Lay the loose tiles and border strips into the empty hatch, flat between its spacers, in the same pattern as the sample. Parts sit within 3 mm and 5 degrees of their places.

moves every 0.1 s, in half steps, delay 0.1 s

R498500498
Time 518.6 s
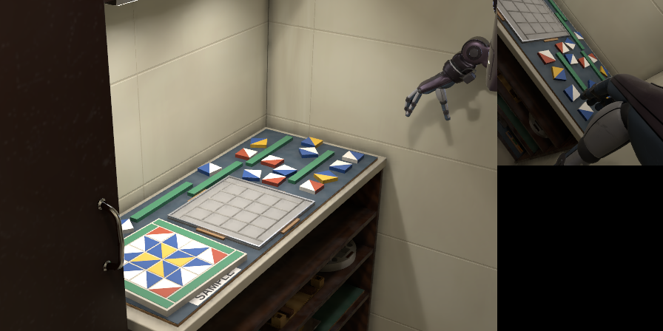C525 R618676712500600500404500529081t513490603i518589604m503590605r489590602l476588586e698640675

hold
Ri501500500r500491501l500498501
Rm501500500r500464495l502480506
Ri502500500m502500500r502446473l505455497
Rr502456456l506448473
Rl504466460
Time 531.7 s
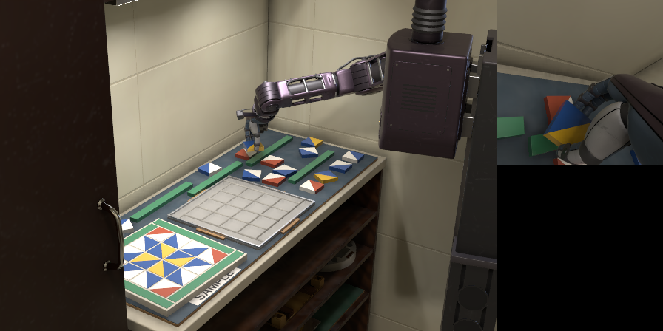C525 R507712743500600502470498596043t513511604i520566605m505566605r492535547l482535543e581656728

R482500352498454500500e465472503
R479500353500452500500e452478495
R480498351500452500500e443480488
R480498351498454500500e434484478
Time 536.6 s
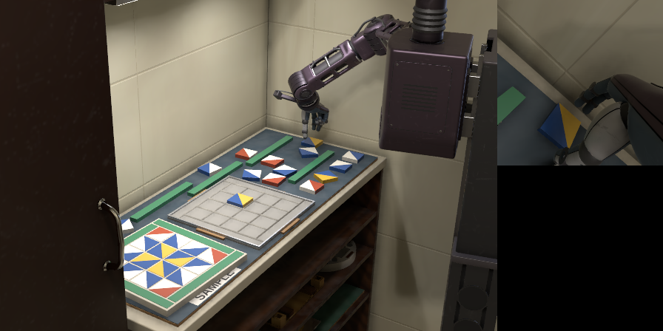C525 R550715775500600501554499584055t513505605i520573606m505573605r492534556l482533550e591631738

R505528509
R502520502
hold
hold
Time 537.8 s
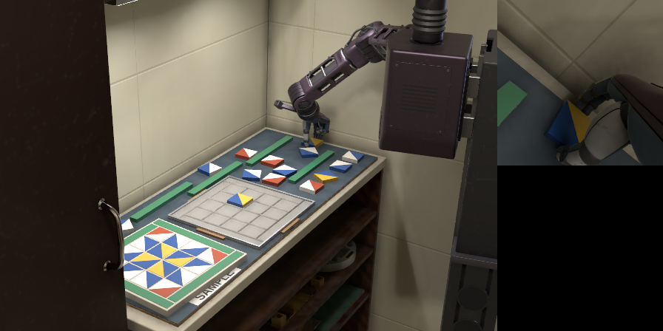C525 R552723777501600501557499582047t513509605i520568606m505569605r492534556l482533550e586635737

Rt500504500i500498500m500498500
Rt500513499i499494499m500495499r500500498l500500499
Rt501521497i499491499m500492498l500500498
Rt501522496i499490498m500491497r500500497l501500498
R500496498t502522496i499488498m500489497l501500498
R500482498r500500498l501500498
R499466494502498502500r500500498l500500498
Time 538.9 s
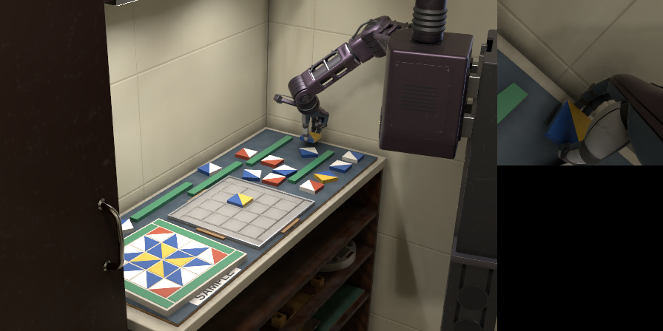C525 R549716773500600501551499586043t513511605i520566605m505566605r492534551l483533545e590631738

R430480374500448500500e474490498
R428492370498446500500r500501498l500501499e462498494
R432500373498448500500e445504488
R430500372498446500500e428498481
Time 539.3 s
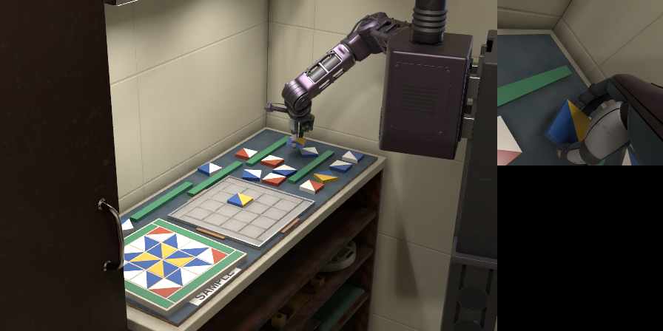C525 R536712750500600502519498598043t513511605i520566605m505566605r492534549l482533544e585630738

R430500372500446500500e417492476
R430498372500446500500t501522496r499501499l500501499e414494469
R432498375500448500500e416498463
R432500375498448500500e419502458
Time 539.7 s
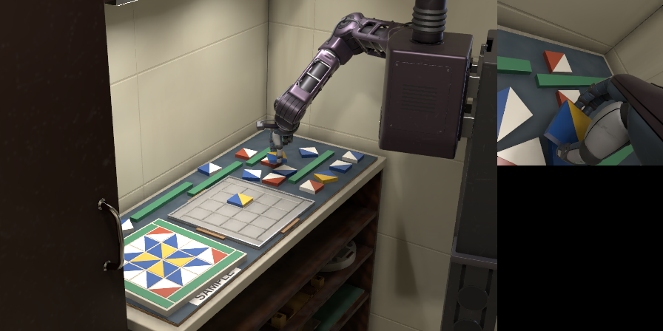C525 R521712724500600502482498598043t513511605i520566605m505566605r492535548l482534543e569629733

R432500373498446500500e422506452
R430498372500446500500e423506446
R432498373500446500500e428510441
R432498375500448500500e432508437
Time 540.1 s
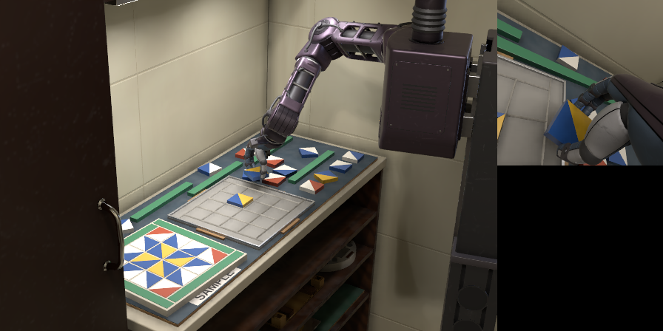C525 R507712699500600502447498585043t513511605i520566605m505566605r491535547l482535543e552630723

R440502386498452502500e442504441
R451506406498460502500e453504447
R465510434500472500500
R476514456500482500500
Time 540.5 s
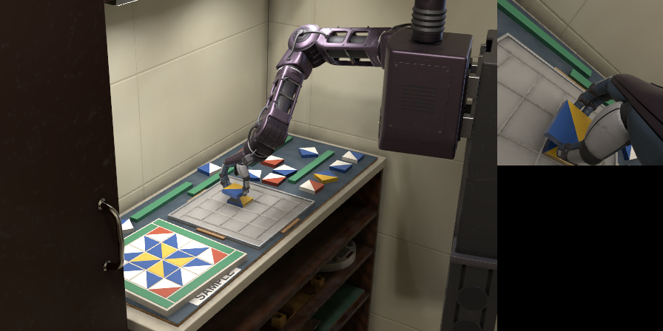C525 R494713677499600501422499563043t513511605i520566605m505566605r491535547l482535543e540631711

R487520476
R496524487500496502500
R499516494
R503506496500498500500
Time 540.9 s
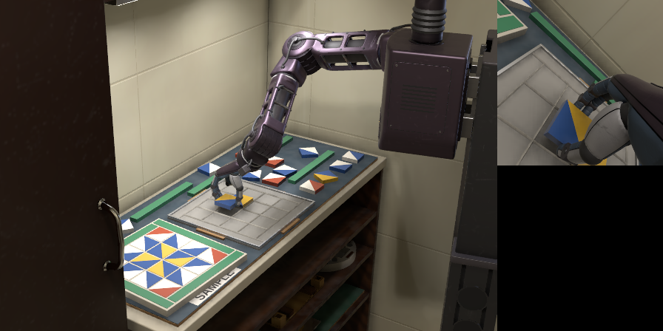C525 R490717671499600501417499556043t513511605i520566605m505566605r491535547l482535543e537635707

hold
hold
hold
R500506500
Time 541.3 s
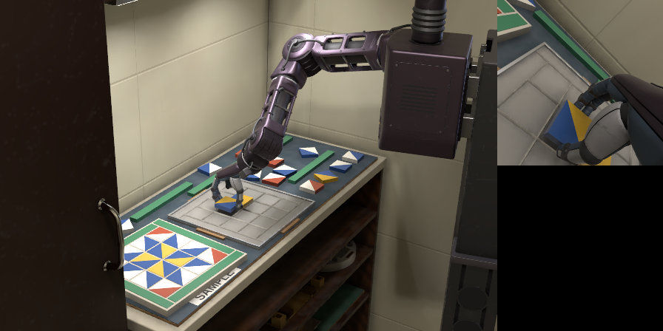C525 R491718671499600501417499555043t513511605i520566605m505566605r491535547l482535543e537635707

R502512500498500502500
R502514498
R502512498
R501508496
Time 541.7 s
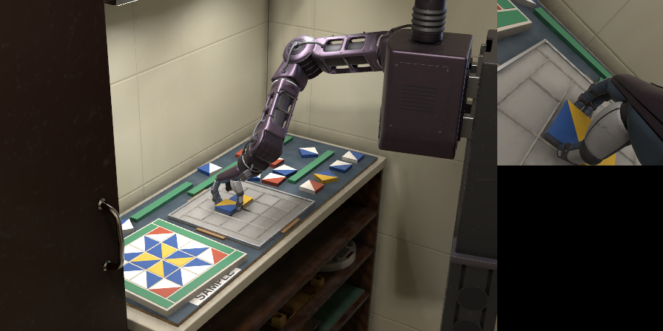C525 R491720671498600500417499555043t513511605i520566605m505566605r491535547l482535543e537637707

Rt501517497i500491499m500492498r500501500
Rt500506500i500497500m500497500
Rt500499500i500501500m500501500r500499500
Rt500497500i500503500m500503500r500499500
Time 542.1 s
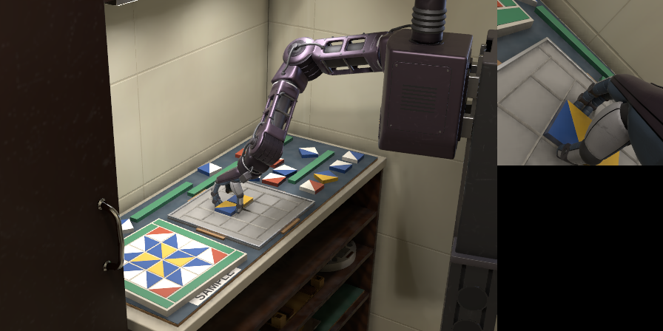C525 R490721671498600500417499555044t513510605i520567605m505567605r491536547l482535543e537638707

Rt500496500i500504500m500504500
hold
Rt500498500i500502500r500500501l500500501
Rm500501500r500500503l500499504
R502498498t500501500r500499503l500499503
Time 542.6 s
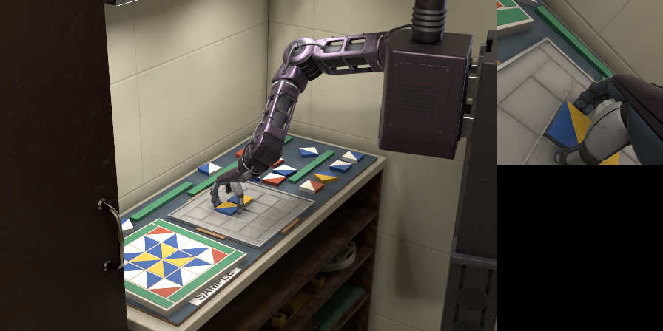C525 R490721671498600500417499555052t513506605i520571605m505571605r492535547l482535543e537638707

R502484498r500499505l501499505
R502468500t500499500i500502500m500502500e499474508
R506460517500494500500r500500504l501499503
R512464540502488500500r500500502
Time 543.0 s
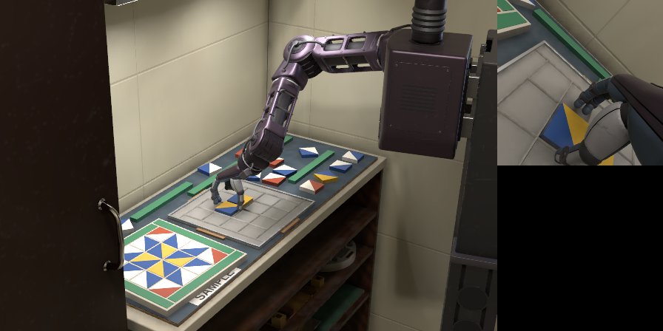C525 R491718671498600500417499555052t513507605i520571605m505571605r492534552l482533548e538635707

R524474570500480498500r500500502l500500501
R530484595500474498500l500500501e588488590
R534492610500472500500e608498593
R534498610500472500500e610500579
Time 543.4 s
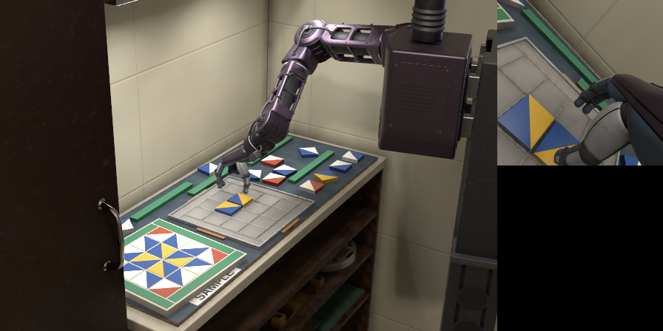C525 R494712684499600500410499544055t513505605i520573605m505573605r492534555l482533550e548630720

R532498610502470500500e604490564
R533500608502470500500e600490551
R530504597500474500500e584492537
R524510582500478500500
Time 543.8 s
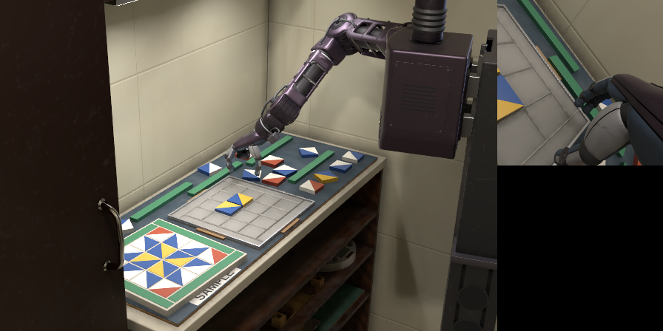C525 R501712707499600500403498525055t513505605i520573605m505573605r492534555l482533550e569629733

R518516559500484500500
R511520538500490500500
R505526519
R503528508502498500500
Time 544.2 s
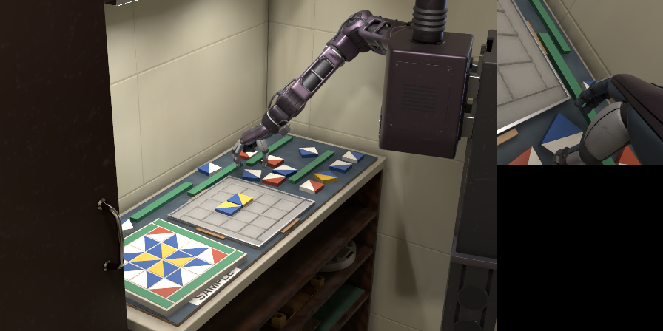C525 R505715720498600500401498513055t513505605i520573605m505573605r492534555l482533550e577628736

R502520500
hold
R500500498
hold
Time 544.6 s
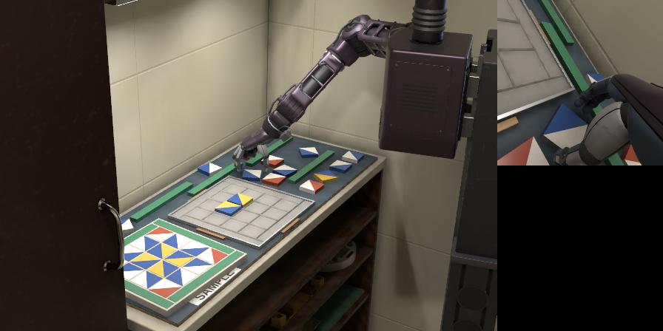C525 R506719721498600500401498512055t513505605i520573605m505573605r492534555l482533550e577631736

hold
R498510498
R498520498
R498518498
R498508498t500505500i500495500m500495500
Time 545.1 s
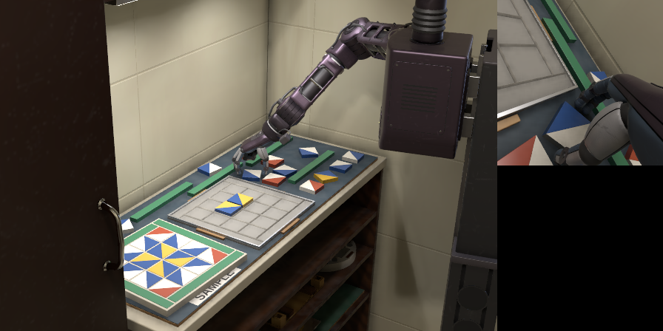C525 R506722721498600500401498512055t513505605i520573605m505573605r492534555l482533550e576632735

Rt500509500
Rm500495500
Rt500498500i500495500m500495500
R500500498t500503500i499497500m500497500
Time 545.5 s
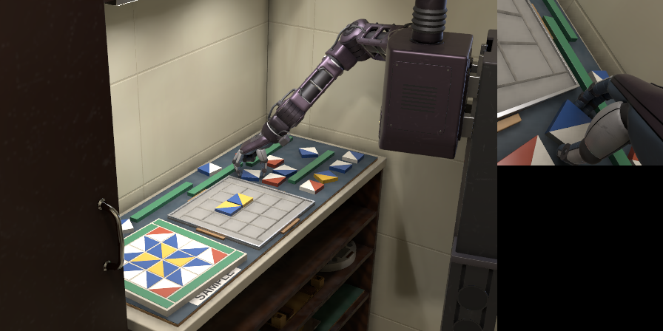C525 R505723721498600500401498512046t513511605i520569605m505569605r492534555l482533550e576633735

Rt501512498i499494499m500494498r500500498l500500498
Rt501522496i499492499m500493498
Rt501522496i499492499m500492498r500500497l501500498
R500496498t501522496i499488499m500489498l501500498
R500482498r500500498
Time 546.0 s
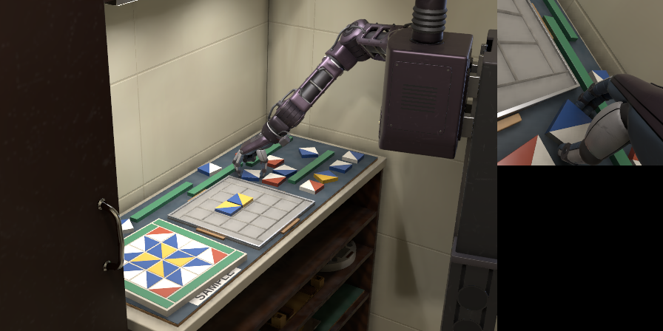C525 R505723721498600500401498512043t513512604i520567605m505567605r492534553l482533548e576634735

R501466494500502500500r500500498l500500498
R501460478500510500500r500500498l500500498
R501462454500520500500
R500466421500534500500r500500498l500501498e481504493
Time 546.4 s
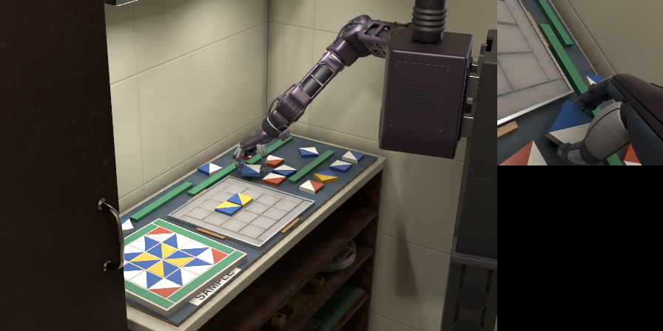C525 R505718720498600500401498514043t513511605i520567606m506567605r492534551l482533546e577631736

R499472399500546500500e454516481
R499486395500548500500e438528471
R499502409500542500500r500501499l500501499e437536464
R499512435500530500500
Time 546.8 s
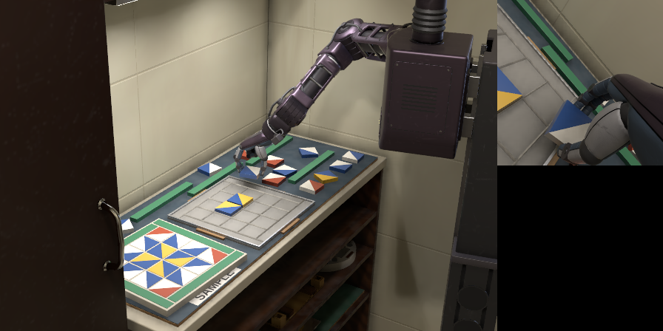C525 R505713703498600501409498541043t512511605i520567606m506567605r492534549l482534544e569634733

R500514458500518500500
R501520478500510500500
R502522488r500501499l500501499
R501514494
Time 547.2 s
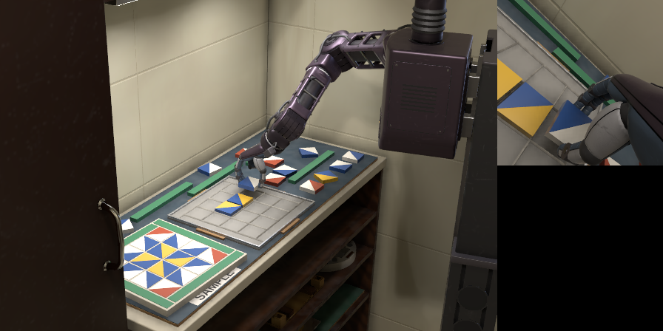C525 R505716693499600501416499555043t512511605i520567606m506567605r492534548l482535543e562640727

R501506496
hold
hold
R500498498
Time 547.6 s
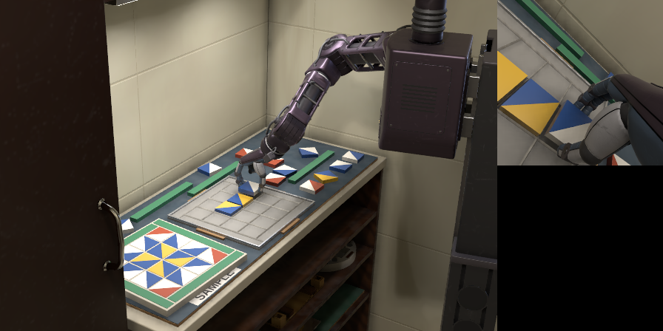C525 R505718692499600501417499555043t512511605i520567606m506567605r492535547l482535543e561641727

R500502498
R502510498500502502500
R502514498
R502514498
R500510498
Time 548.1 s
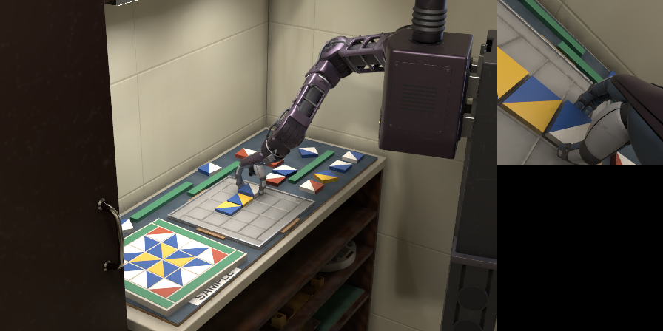C525 R505720693498600500417498556043t512511605i520567606m506567605r492535547l482535543e561642726

hold
R500500498t501511499i500494499m499494499
Rt501500500i500499500m500499500
Rt500498500i500502500m500502500
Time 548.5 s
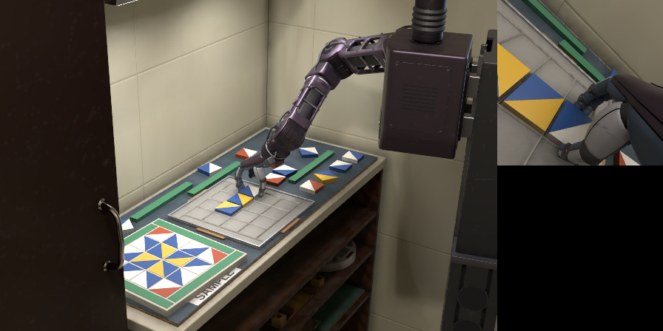C525 R505721693498600500417498556043t513511605i520567606m505567605r492535547l482535543e561643726

Rt500496500i500504500m500504500
Ri500504500m500504500
hold
Rr500500501l500499501
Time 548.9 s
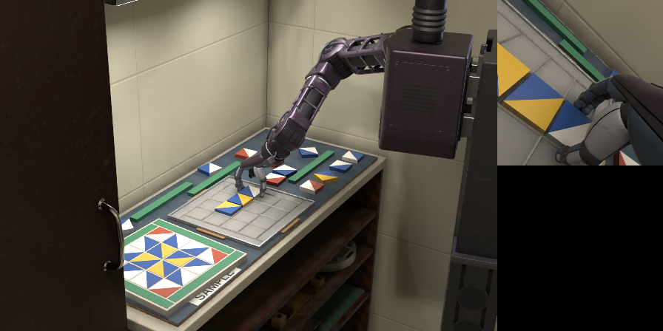C525 R505721693498600500417498556052t513507605i520571606m505571605r492535547l482535543e561643726

Rr500499505l501498504
R500490498t500499500i500502500m500502500r500500504l500499503
R500474498r500499503l500499505
R507464507r500500502l500499503e510472516
R517462523500498500500l500499503
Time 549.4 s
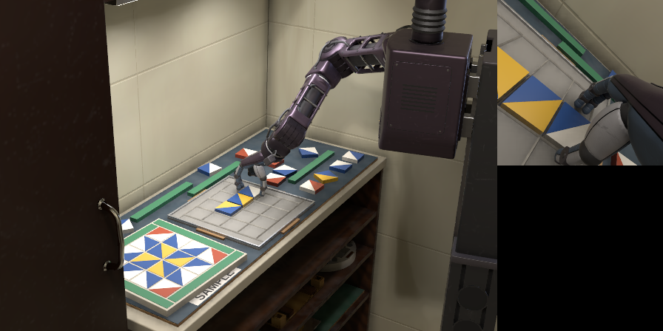C525 R505719693498600500417498556054t513506605i520573606m505573605r492535551l482534546e562642726

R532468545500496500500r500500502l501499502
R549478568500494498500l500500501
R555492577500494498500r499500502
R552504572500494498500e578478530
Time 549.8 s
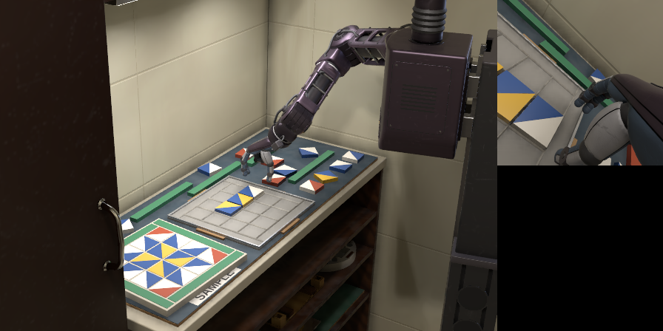C525 R511713701498600500416498554055t513506605i520573606m505573605r492534554l482533550e571636733

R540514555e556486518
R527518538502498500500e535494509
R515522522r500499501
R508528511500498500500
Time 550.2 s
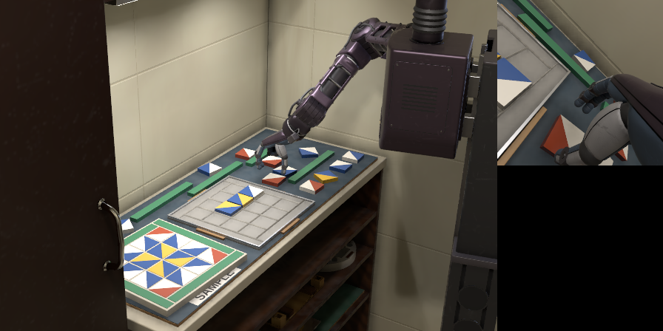C525 R519715713499600500414498551055t513506605i520573606m505573605r491534555l482533550e583633737

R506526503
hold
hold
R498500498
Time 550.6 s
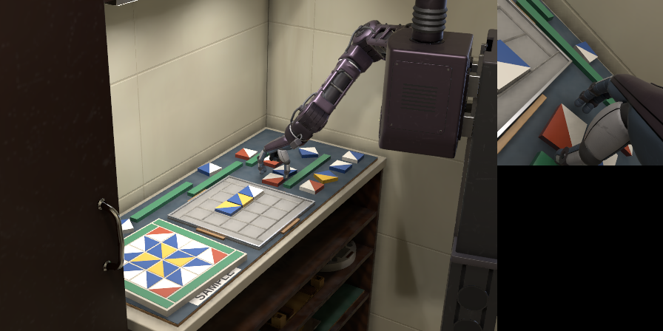C525 R521719715499600500414499551055t513506605i520573606m505573605r491533556l482533550e584635737

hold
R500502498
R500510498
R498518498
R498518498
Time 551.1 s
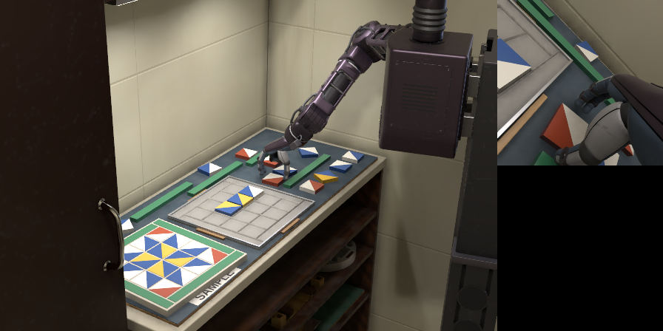C525 R521720715499600500414499551055t513506605i520573606m505573605r491533556l482533550e584635736

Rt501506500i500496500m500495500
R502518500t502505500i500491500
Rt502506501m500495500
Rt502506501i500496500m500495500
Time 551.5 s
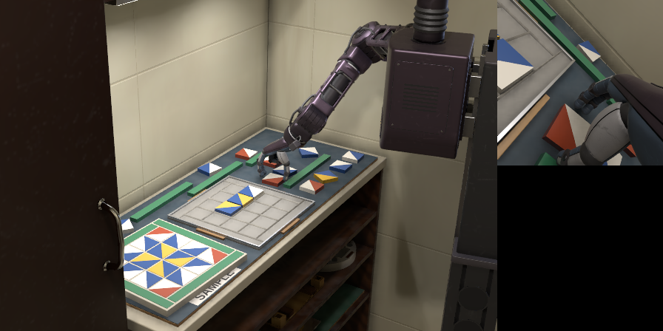C525 R520721714499600500414500551052t511505604i520569606m505570605r491533556l482533550e583635736

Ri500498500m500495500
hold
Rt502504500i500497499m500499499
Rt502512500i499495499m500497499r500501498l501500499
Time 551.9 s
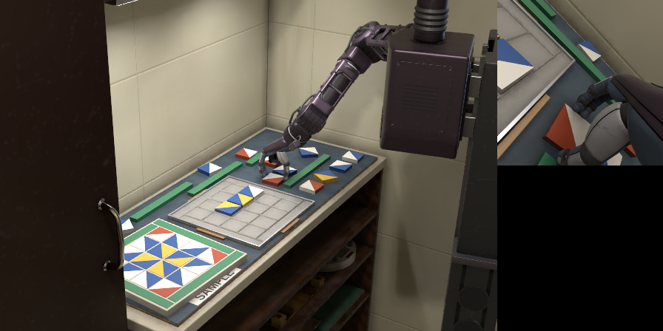C525 R520721714500600499414500551046t510505604i520564606m505564605r491533556l482533550e583635736

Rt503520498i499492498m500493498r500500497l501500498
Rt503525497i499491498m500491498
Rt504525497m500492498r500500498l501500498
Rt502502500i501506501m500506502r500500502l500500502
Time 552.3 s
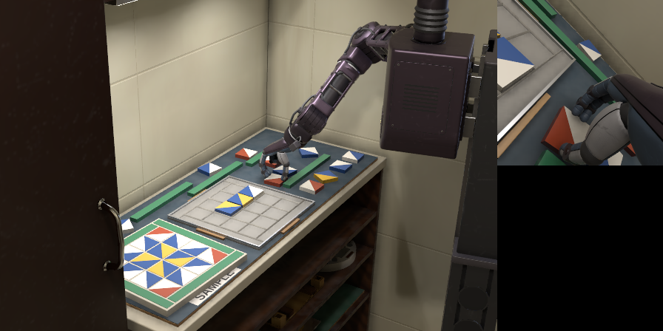C525 R521721714499600500414500551032t511513604i519559604m505557603r491533553l482533548e583636736

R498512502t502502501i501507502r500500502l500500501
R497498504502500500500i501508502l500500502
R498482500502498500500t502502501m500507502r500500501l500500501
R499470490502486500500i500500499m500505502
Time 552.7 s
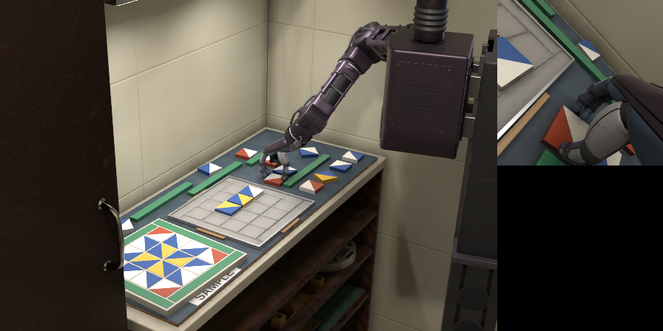C525 R521720715499600500414499551038t512514605i520566606m505563605r491533555l482533549e583636736

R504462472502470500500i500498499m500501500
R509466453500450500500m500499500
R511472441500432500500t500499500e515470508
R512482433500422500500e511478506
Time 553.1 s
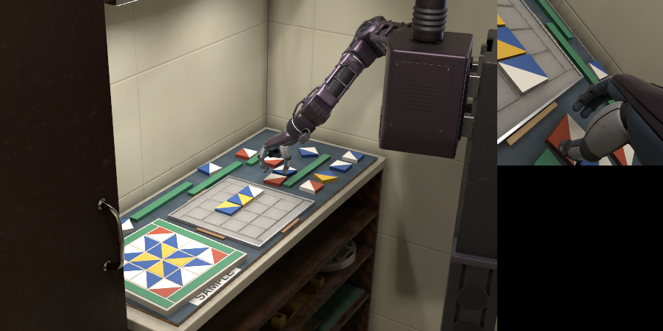C525 R521714709499600501404499527037t513515605i520565605m505565605r491533555l482533550e587632738

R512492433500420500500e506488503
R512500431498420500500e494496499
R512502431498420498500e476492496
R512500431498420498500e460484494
